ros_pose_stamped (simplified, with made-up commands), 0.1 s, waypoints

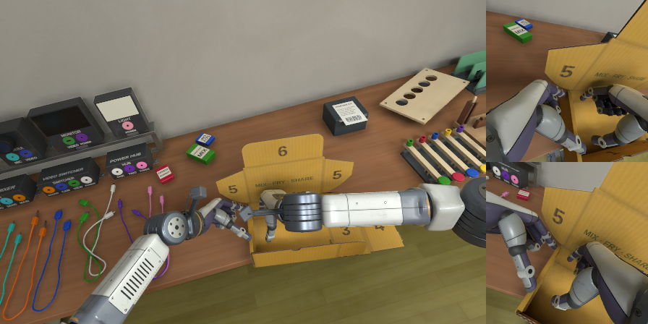R 548 220 82, -2 26 -96, 100 6 -1, 52, tips 15 1 124, 15 92 125, 6 44 74, -10 40 66, -22 39 60. L 556 273 89, -13 -78 -61, -95 -8 29, 70, tips 15 12 123, 15 -102 125, 6 -44 75, -10 -40 66, -21 -39 60. Base. Camera 161 218 736, 68 5 -73, -8 -99 -14
right_pose: {position: {x: 0.5482, y: 0.2195, z: 0.0822}, orientation: {x: -0.678, y: -0.723, z: -0.088, w: 0.098}}
right_gripper: {position: 0.0515}
right_thumb: {thumb_x: 0.0153, thumb_y: 0.0011, thumb_z: 0.1240}
right_index: {index_x: 0.0148, index_y: 0.0916, index_z: 0.1252}
right_middle: {middle_x: 0.0061, middle_y: 0.0436, middle_z: 0.0743}
right_ring: {ring_x: -0.0097, ring_y: 0.0402, ring_z: 0.0660}
right_little: {little_x: -0.0215, little_y: 0.0392, little_z: 0.0599}
left_pose: {position: {x: 0.5560, y: 0.2734, z: 0.0894}, orientation: {x: 0.702, y: -0.561, z: 0.216, w: 0.383}}
left_gripper: {position: 0.0702}
left_thumb: {thumb_x: 0.0153, thumb_y: 0.0124, thumb_z: 0.1230}
left_index: {index_x: 0.0155, index_y: -0.1016, index_z: 0.1250}
left_middle: {middle_x: 0.0062, middle_y: -0.0440, middle_z: 0.0750}
left_ring: {ring_x: -0.0096, ring_y: -0.0402, ring_z: 0.0659}
left_little: {little_x: -0.0214, little_y: -0.0391, little_z: 0.0596}
base: {forward: 0.0000, left: 0.0000, turn_left: 0.000}

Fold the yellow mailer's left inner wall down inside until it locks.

right_pose: {position: {x: 0.5482, y: 0.2195, z: 0.1012}, orientation: {x: -0.677, y: -0.723, z: -0.092, w: 0.102}}
right_gripper: {position: 0.0522}
right_thumb: {thumb_x: 0.0148, thumb_y: 0.0003, thumb_z: 0.1240}
right_index: {index_x: 0.0151, index_y: 0.0917, index_z: 0.1250}
right_middle: {middle_x: 0.0061, middle_y: 0.0436, middle_z: 0.0744}
right_little: {little_x: -0.0214, little_y: 0.0392, little_z: 0.0600}
left_pose: {position: {x: 0.5558, y: 0.2732, z: 0.0892}, orientation: {x: 0.702, y: -0.557, z: 0.217, w: 0.387}}
left_gripper: {position: 0.0707}
left_thumb: {thumb_x: 0.0148, thumb_y: 0.0121, thumb_z: 0.1230}
left_index: {index_x: 0.0153, index_y: -0.1045, index_z: 0.1244}
left_middle: {middle_x: 0.0062, middle_y: -0.0440, middle_z: 0.0755}
left_ring: {ring_x: -0.0097, ring_y: -0.0403, ring_z: 0.0655}
left_little: {little_x: -0.0210, little_y: -0.0392, little_z: 0.0592}
base: {forward: 0.0003, left: 0.0000, turn_left: 0.000}
